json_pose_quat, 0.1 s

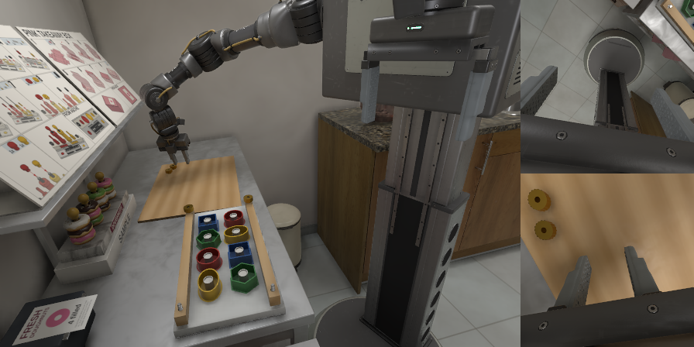R 332 -727 89, -23 -25 -94, -74 67 0, 41. L 321 138 396, 0 0 -100, 0 -100 0, 110. Base. Camera 681 302 506, -52 -73 -44, -79 61 -8
{"right": {"position": [0.332, -0.727, 0.089], "rotation": [0.156, 0.400, -0.901, 0.068], "gripper": 0.041}, "left": {"position": [0.321, 0.138, 0.396], "rotation": [0.000, -1.000, 0.000, 0.000], "gripper": 0.110}, "base": [0.000, 0.000, 0.000]}

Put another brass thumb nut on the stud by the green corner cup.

{"right": {"position": [0.324, -0.775, 0.089], "rotation": [0.169, 0.481, -0.855, 0.098]}}
